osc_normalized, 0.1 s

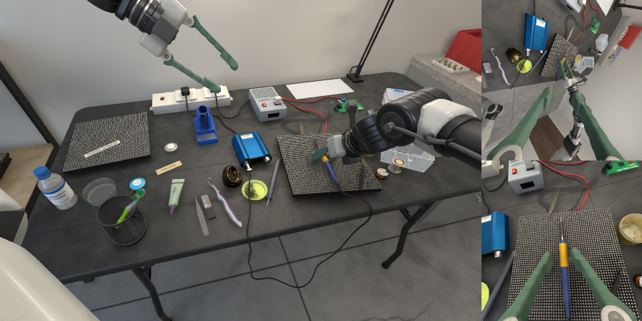R 805 106 49, 43 39 -82, 67 -74 -1, 40. L 625 337 318, 38 -65 -66, 61 -36 71, 44. Camera 225 43 554, 60 37 -71, 53 -85 0

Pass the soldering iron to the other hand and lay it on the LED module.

[-0.004, -0.005, 0.054, 0.000, 0.000, 0.000, 0.35, 0.000, 0.000, 0.000, 0.000, 0.000, 0.000, 0.30]
